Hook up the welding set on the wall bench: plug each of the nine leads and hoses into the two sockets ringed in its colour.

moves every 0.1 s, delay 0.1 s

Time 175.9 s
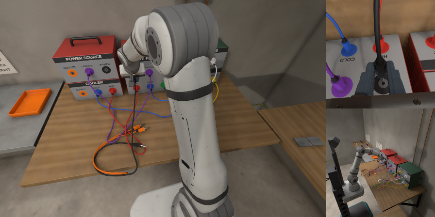C546 R462613419492586550401500484018e504519315 E485547

hold
hold
R499500506
R497499513
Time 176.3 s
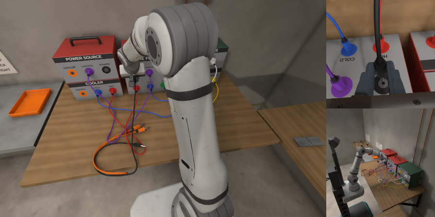C546 R462613420492586550401500484018e504519316 E485547

R497500517500499500500
R497500517
R498500517500500500500
R497499518
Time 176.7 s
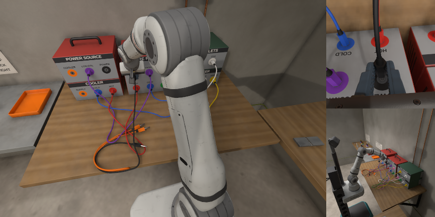C546 R461613426492587549401500483018e502522321 E485547

R497499520
R497499521
R497500517
hold
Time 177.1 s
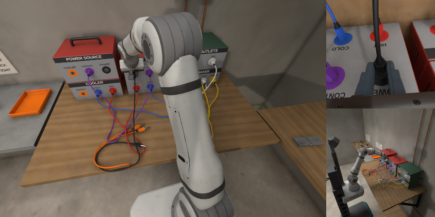C546 R460613431492588547401500484018e501524326 E485547

hold
R500499505
R501499499
R501499498
hold
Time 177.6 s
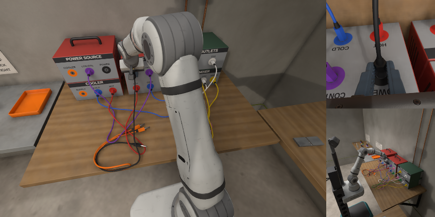C546 R460613429492587549401500483018e502523323 E485547

hold
R501499498501500500516
hold
hold
hold
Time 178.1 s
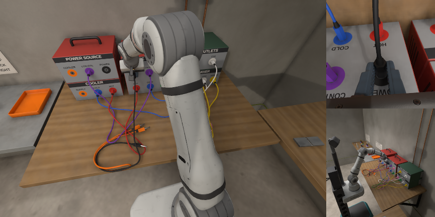C546 R460613429492587549401500483027e502523323 E485547

hold
R500495499
R501488497499502500500
R502481490498507500500
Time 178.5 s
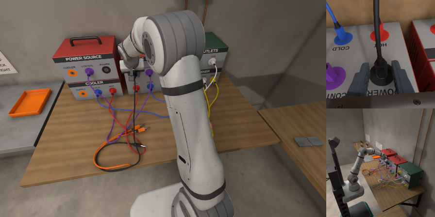C546 R460611429492587550401500484034e502522322 E485547

R502477482497514500524
R501482471496521499500
R500492460495525500500
R498503453494527500500
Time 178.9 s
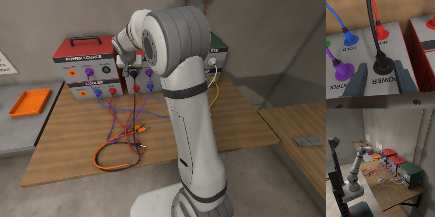C546 R461604418504589545400500509054e502519315 E485547

R498507449494528501500
R497509448494529502500
R497509447494529502500
R497509447495529503500
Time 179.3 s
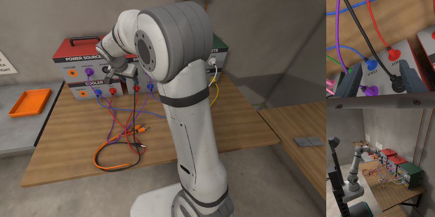C546 R459607398518592534412500547058e500517308 E485547

R496509447495529503500
R496509447495528504500
R495509447495528504500
R495508448496528505500
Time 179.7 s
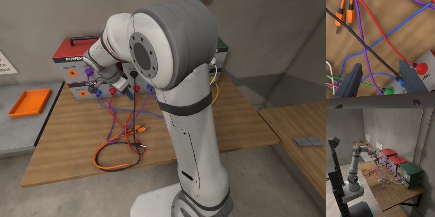C546 R457610379523595522432499574058e500515302 E485547

R494508449496528505500
R495507456497523504500
R497506467498516503500
R498503481499509502500
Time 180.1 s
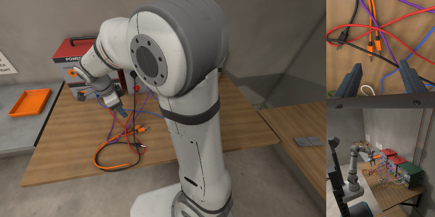C546 R455613361523597511461499592058e502513297 E485547

hold
hold
hold
R500500500
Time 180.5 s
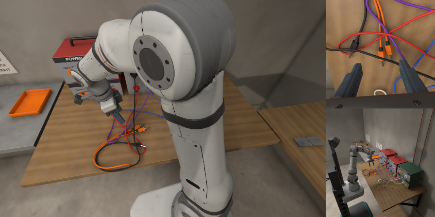C546 R454614357522597509466499594058e502513296 E485547

R502502501500500499460
R509508503501500498460
R520516508501500496460
R534527513503500493461
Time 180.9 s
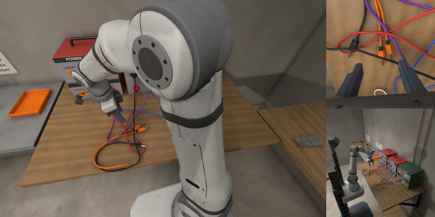C546 R458617359525596510466499594042e502513297 E485547

R543535517504500490500
R547539518504500488500
R545538517504500489500
R535536513504500490500
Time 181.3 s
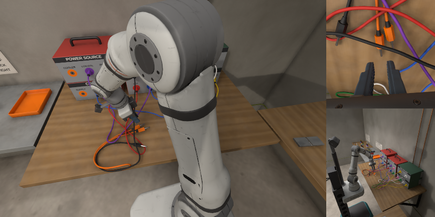C546 R473630364537592513466500594012e499516304 E485547

R523533508504499491500
R511531504503499493500
R504527502
R501520501
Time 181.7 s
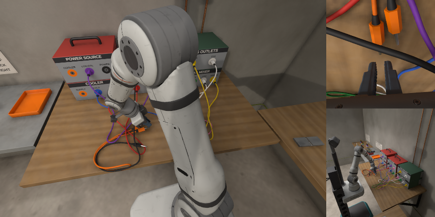C546 R482643367547587517466500594012e493520312 E485547

R500513500
R500507499
R500502499500500500519
R500500500
